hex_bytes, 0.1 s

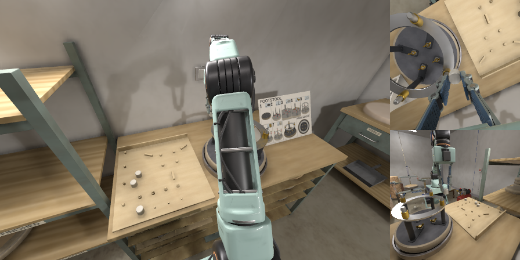R 88 374 659, -1 100 0, -99 -1 -11, 28. Base. Camera 681, 0 61 79, 100 0 0

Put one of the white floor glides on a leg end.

8017B77F8800800800FFF800800800
